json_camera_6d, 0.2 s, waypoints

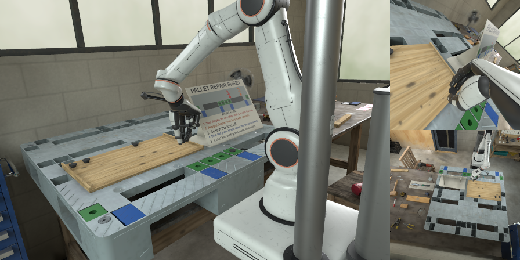R -54 37 1116, 5 96 29, 37 -28 88, 22, tips 22 46 176, 33 89 178, 9 88 178, -15 61 80, -31 60 72. Base. Camera 1396, -6 -96 -28
{"arm": {"position": [-0.054, 0.037, 1.116], "rotation": [-0.927, -0.068, 0.369, 0.373, -0.285, 0.883], "gripper": 0.022, "thumb": [0.022, 0.046, 0.176], "index": [0.033, 0.089, 0.178], "middle": [0.009, 0.088, 0.178], "ring": [-0.015, 0.061, 0.080], "little": [-0.031, 0.060, 0.072]}, "base": [0.000, 0.000, 0.000]}

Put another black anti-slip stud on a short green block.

{"arm": {"position": [-0.013, 0.044, 1.085], "rotation": [-0.898, -0.076, 0.433, 0.437, -0.276, 0.856], "gripper": 0.007, "thumb": [0.022, 0.055, 0.174], "index": [0.032, 0.083, 0.177], "middle": [0.009, 0.084, 0.176], "ring": [-0.015, 0.061, 0.079], "little": [-0.031, 0.059, 0.072]}, "base": [0.000, 0.000, 0.000]}
